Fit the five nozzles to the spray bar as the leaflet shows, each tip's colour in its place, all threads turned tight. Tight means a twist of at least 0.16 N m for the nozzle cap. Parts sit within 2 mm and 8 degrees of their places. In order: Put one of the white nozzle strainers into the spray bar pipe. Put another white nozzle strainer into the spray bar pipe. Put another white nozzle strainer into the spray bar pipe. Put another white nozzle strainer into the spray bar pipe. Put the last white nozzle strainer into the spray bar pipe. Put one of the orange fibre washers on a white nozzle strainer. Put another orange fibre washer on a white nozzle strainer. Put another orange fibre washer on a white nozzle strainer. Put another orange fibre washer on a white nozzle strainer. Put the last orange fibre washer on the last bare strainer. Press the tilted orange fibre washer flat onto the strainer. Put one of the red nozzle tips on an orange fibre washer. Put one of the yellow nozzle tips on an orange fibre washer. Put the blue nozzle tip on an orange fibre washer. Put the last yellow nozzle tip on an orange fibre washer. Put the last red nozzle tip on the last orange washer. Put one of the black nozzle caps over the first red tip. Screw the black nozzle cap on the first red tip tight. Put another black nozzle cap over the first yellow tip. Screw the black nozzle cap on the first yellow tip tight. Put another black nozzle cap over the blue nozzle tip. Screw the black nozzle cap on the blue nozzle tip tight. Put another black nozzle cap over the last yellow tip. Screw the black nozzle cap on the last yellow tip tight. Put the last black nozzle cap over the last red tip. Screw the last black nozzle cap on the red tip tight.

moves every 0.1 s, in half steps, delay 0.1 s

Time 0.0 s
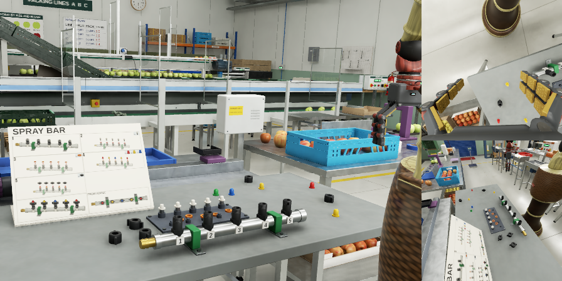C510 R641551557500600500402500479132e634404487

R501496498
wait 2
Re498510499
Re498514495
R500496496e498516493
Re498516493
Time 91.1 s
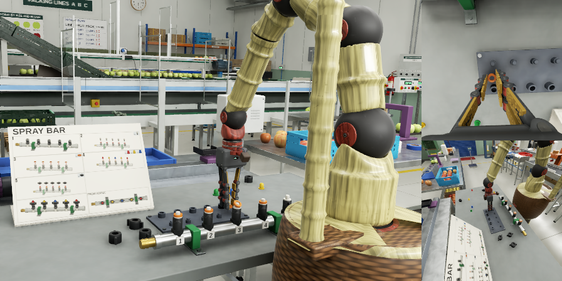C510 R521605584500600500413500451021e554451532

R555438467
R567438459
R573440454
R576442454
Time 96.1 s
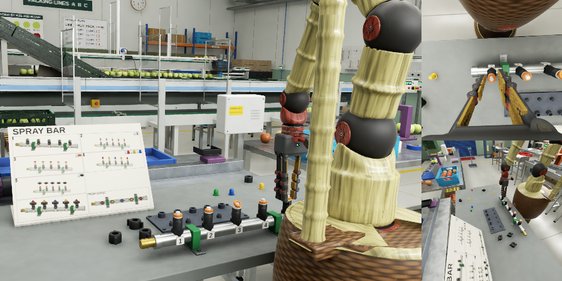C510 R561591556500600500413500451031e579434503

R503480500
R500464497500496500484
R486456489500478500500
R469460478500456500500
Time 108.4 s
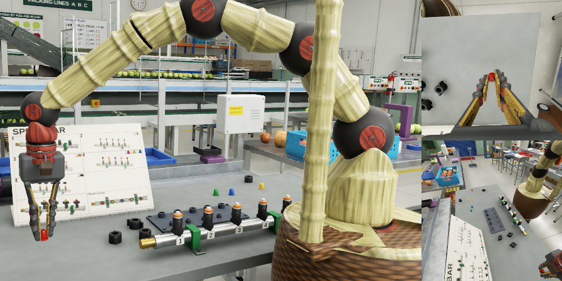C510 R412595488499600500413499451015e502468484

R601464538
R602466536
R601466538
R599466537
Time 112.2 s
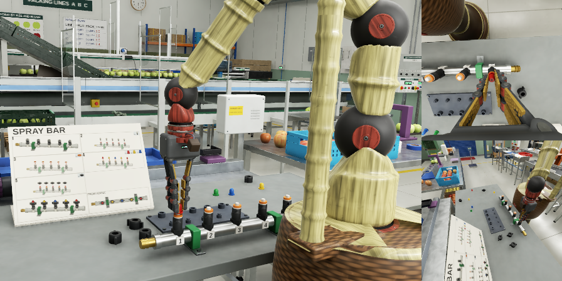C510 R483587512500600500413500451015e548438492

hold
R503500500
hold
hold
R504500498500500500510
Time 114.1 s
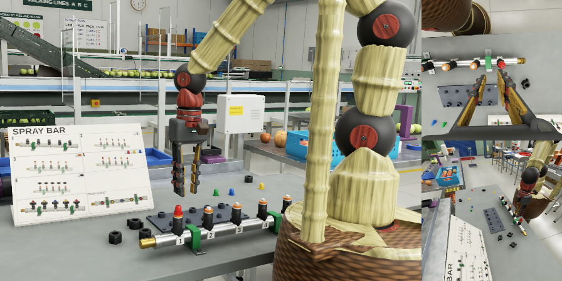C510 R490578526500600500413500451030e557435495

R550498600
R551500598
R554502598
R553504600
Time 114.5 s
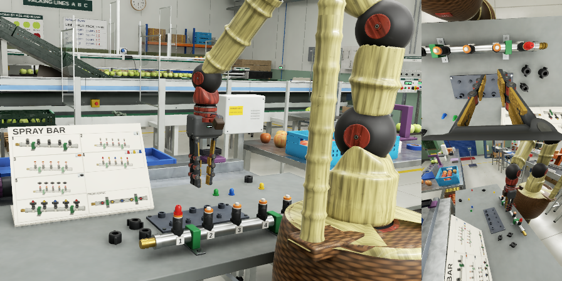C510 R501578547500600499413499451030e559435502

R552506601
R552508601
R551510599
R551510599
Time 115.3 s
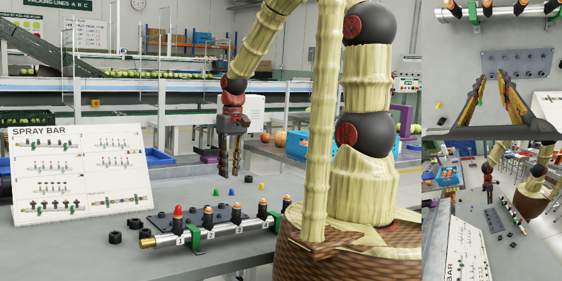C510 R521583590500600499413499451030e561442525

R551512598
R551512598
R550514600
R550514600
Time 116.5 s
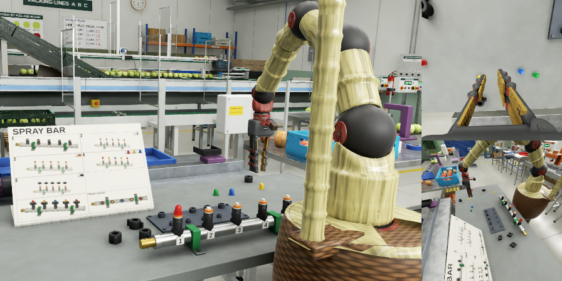C510 R553594653500600499413500451030e570469566

R525526551
R511526524
R500526503
R497520495
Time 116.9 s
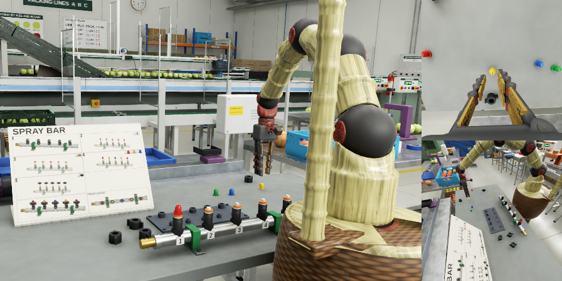C510 R556601660500600500413500451030e572477571

R498512496
R498504499500500500500
hold
hold
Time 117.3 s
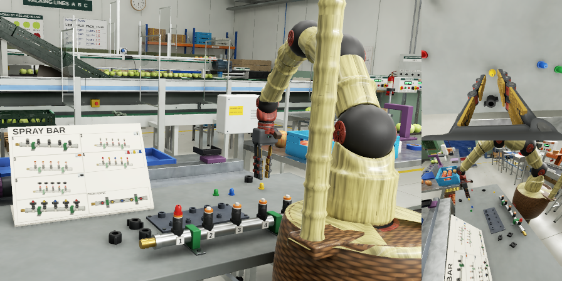C510 R556603661500600500413500451030e572478572

hold
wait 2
R498496496
R497496495
R497496495
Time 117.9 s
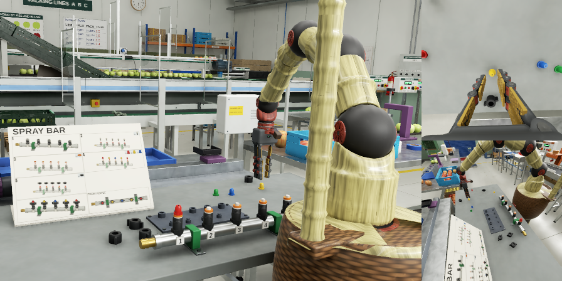C510 R556603660500600500413500451030e571478572

hold
hold
R500510497
R500524497
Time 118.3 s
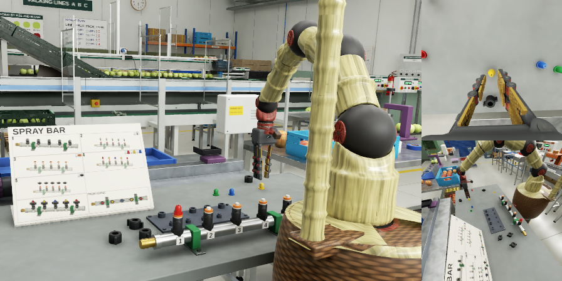C510 R556603660500600500413500451030e571478572

R500538497
R498540499502500501470
R500528497
R501510496
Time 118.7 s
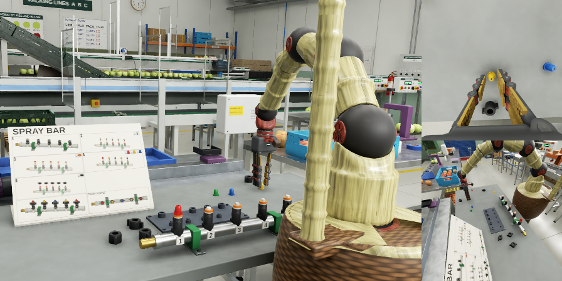C510 R556612660500600500413499451030e571483574

R500498497
hold
hold
R500498497
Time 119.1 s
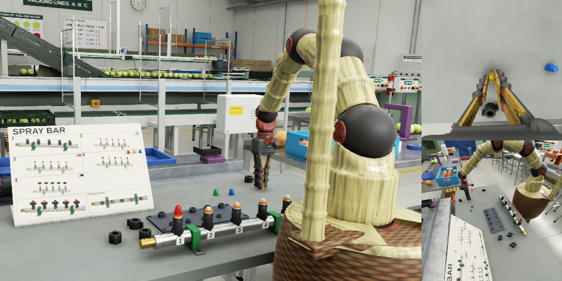C510 R556612660499600500413500451015e571483574

hold
hold
R500486497
R498474493
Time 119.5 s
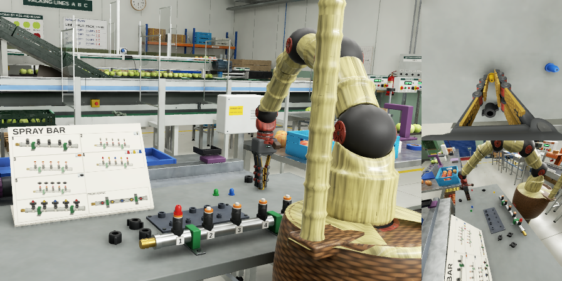C510 R556612660499600500413500451015e571483574

R489458476
R481454451
R469452424
R463456403498500499500
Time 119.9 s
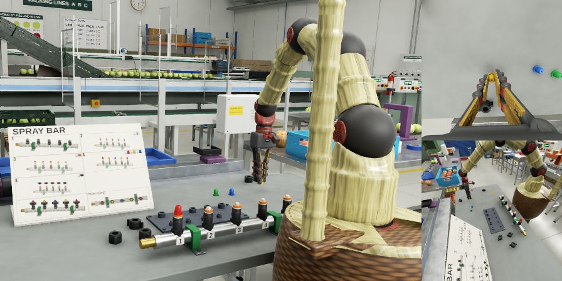C510 R552604651499600501413500451015e570472567

R458460396
R458464396
R457468395
R458470396
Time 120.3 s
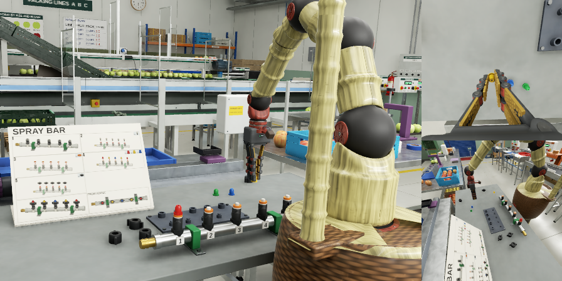C510 R543596629500600501413501451015e566459552

R458472393
R458470393
R458472393
R458472396
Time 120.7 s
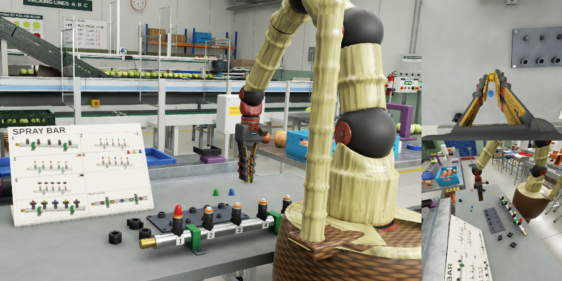C510 R534591607500600501413501451015e563449537

R458474393
R457474395
R459474395
R459474395
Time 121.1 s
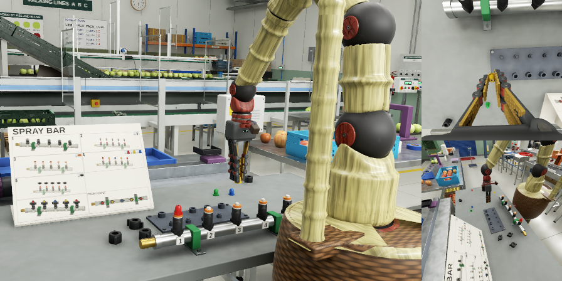C510 R525586584500600501413501451015e562441522

R459476395
R459478395
R458478396
R457476395
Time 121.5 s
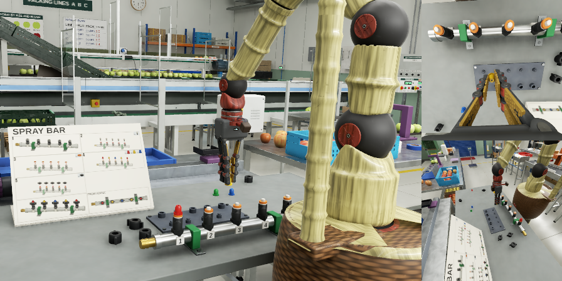C510 R516582562501600501413501451015e563436508

R458476393
R458478393
R459482395
R460484400
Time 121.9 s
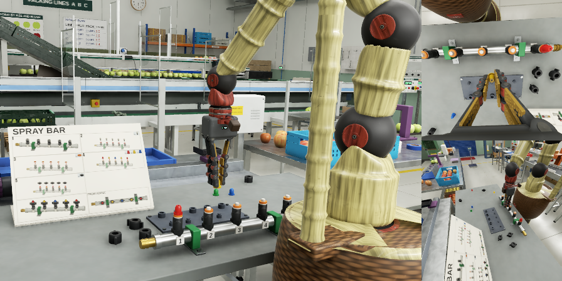C510 R506578539501600502413501451015e565433496

R467492417
R475498439
R488510467
R498516490
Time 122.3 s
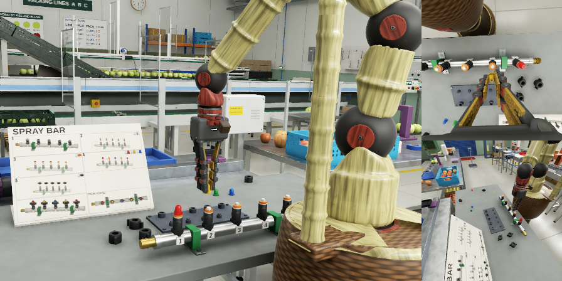C510 R501578526500600501413501451015e564433493

R502514501
R502508501
hold
R503498497
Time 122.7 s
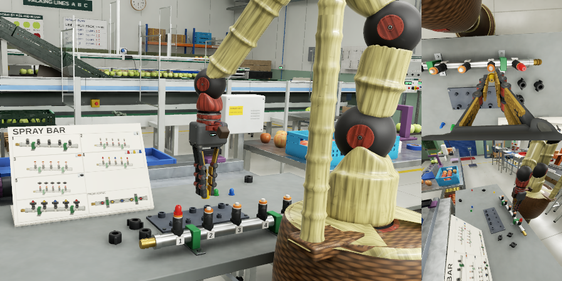C510 R501581526500600500413500451015e562434494

hold
hold
hold
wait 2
R506498502
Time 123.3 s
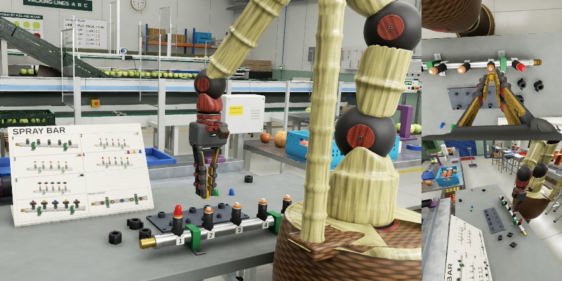C510 R501581526500600500413500451015e562434494

hold
hold
hold
R508502494
R513506487
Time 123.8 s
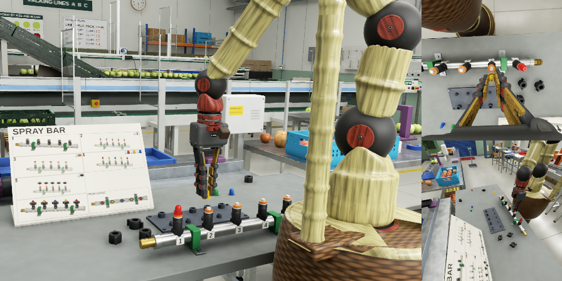C510 R501581526500600500413500451015e562434494

R515510484
R514512486
R510512490
R505510497
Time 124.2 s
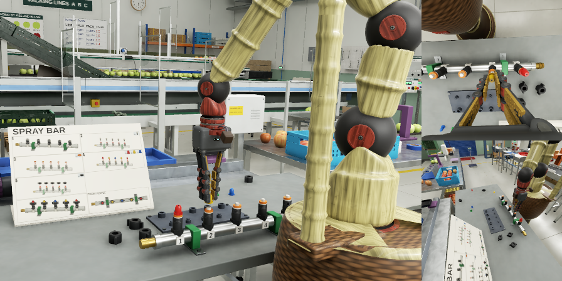C510 R504584523500600500413500451015e562434493

R503510500
R503510500
R503510497
R504510498
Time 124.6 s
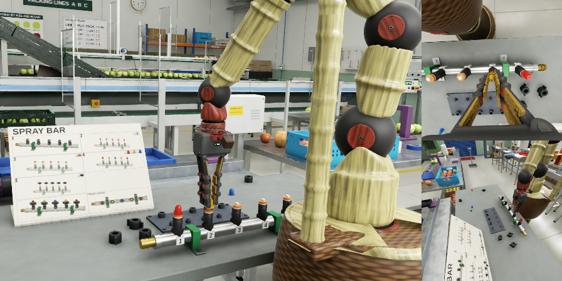C510 R503587523500600500413500451015e560435494

hold
hold
R504502498500500500510
hold
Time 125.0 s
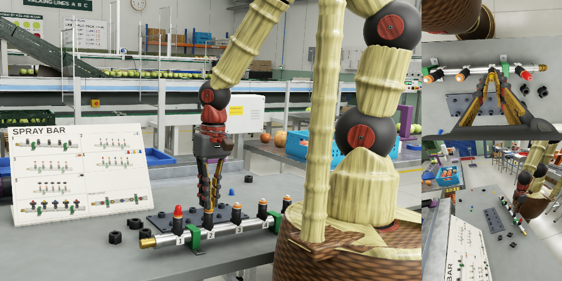C510 R503588523500600500413500451015e560436494

hold
hold
hold
hold
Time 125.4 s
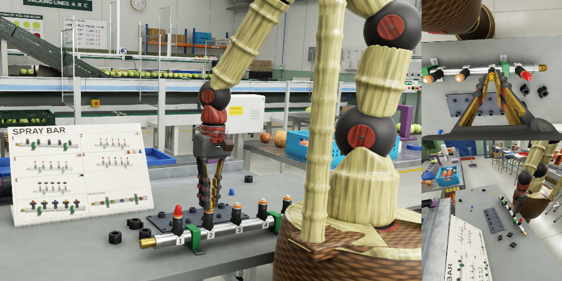C510 R503588523500600500413500451022e560436495

hold
hold
hold
hold
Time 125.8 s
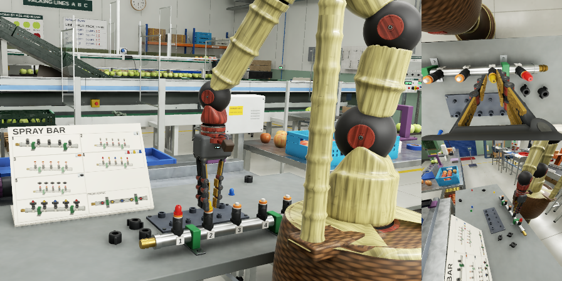C510 R503588523500600500413500451025e560436495

R503488500
R503478500
R503468500
R505464504500500500505
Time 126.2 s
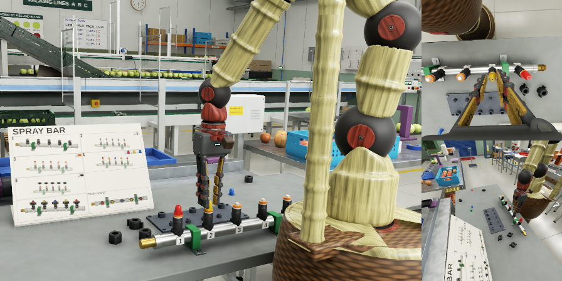C510 R504585523500600500413500451025e562434493

R507462523
R509464546
R513474575
R520486596
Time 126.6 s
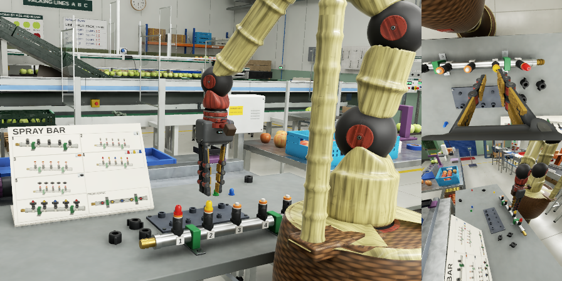C510 R505578532499600500413499451030e566433494

R524498607
R523504609
R524508607
R524510607
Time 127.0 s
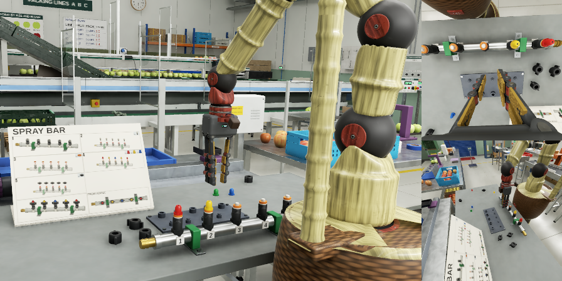C510 R509579555499600499413499451030e562435505

R524512607
R522512606
R522514606
R521516607
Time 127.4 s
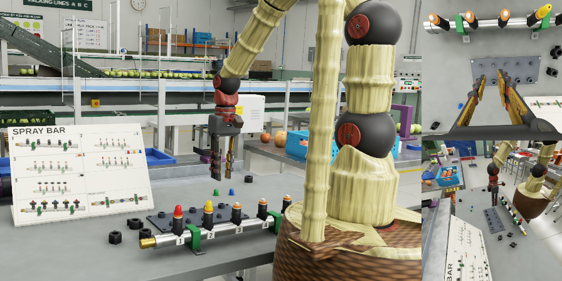C510 R514582578500600499413499451030e559440519

R521518607
R522518606
R524520604
R522520606
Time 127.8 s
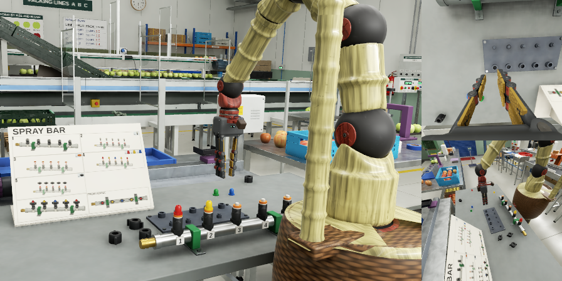C510 R518586601500600499413499451030e557448534

R522522606
R521524604
R522526603
R520530599
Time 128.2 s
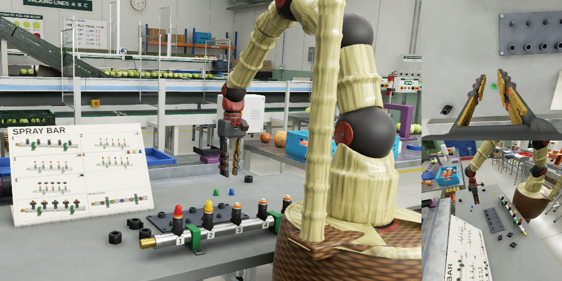C510 R522592624500600499413499451030e557458549

R517532581
R513532557
R506530528
R501526508
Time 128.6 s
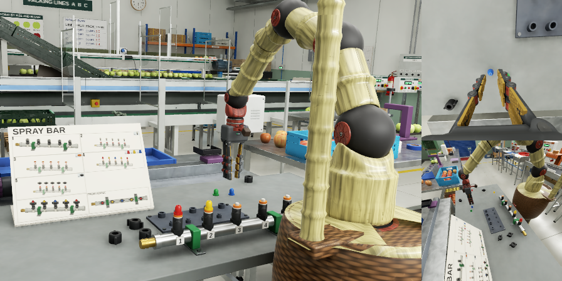C510 R525599637500600499413499451030e556467559

R500520497
R500512497
hold
R500500497
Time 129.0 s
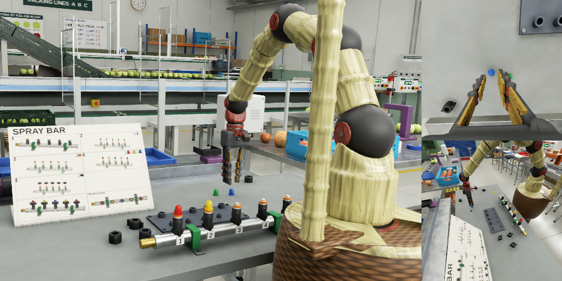C510 R525602637500600500413500451030e556469560

hold
hold
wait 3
R500498497
hold
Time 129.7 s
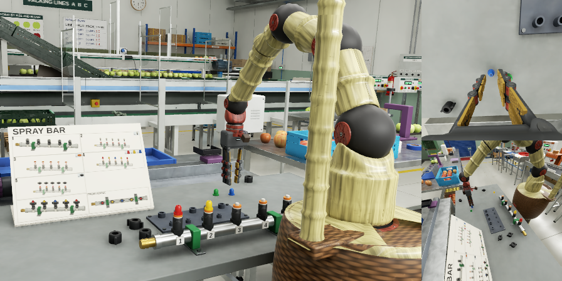C510 R524603637500600500413500451030e556469559

hold
hold
R503510500
R506524502
R504538501
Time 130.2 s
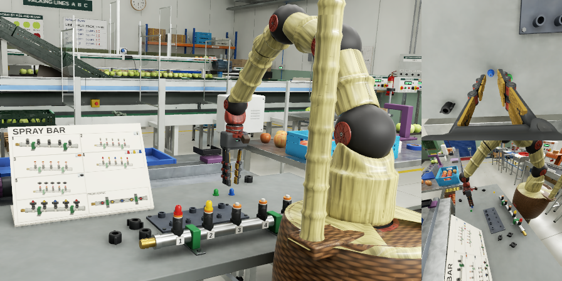C510 R525605637500600500413500451030e555471561

R503540500500500500470
R503528497
R503512497
hold
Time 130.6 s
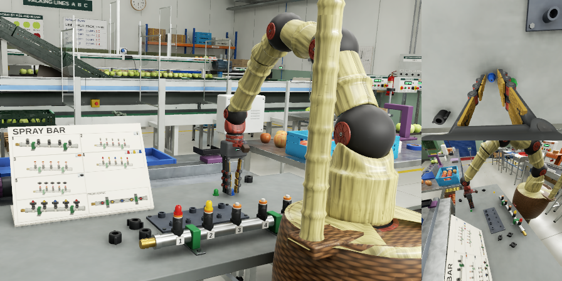C510 R525612637500600500413500451027e555474563

hold
hold
hold
hold
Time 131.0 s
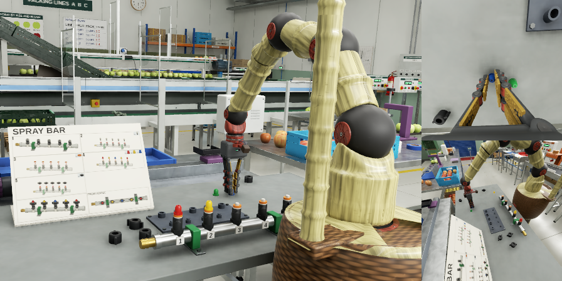C510 R525612637500600500413500451015e555474563

hold
R501486498
R501474496
R499462479
R498458455
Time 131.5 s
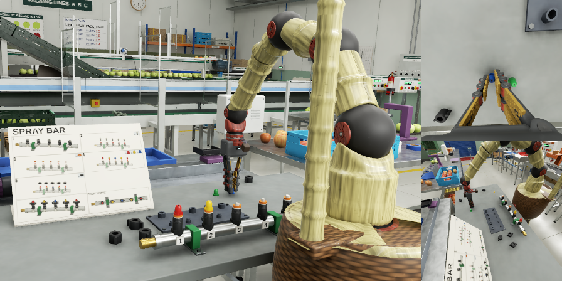C510 R525609637500600500413500451015e555471561

R498454426
R498452408
R498456398
R496458397
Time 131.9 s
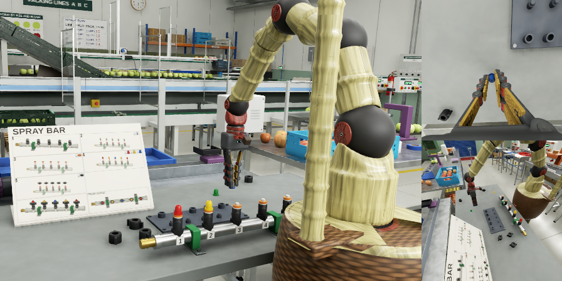C510 R524600621500600501413500451015e557458547

R496462397
R496462397
R498464395
R499464393
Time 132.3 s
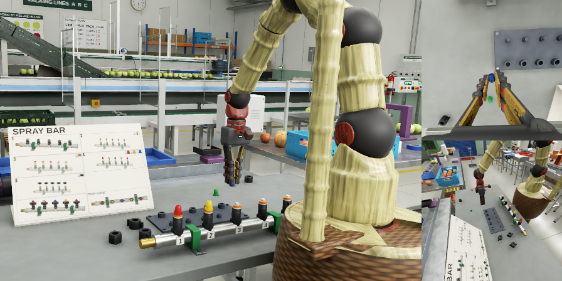C510 R523592599500600501413500451015e559447531

R499464393
R498466395
R498466395
R498468395
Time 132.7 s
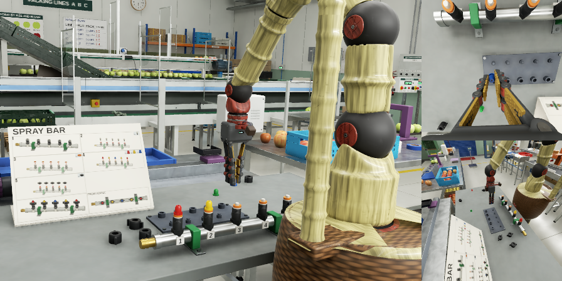C510 R523585576500600501413500451015e563439515

R498468395
R499468393
R498470395
R497476399
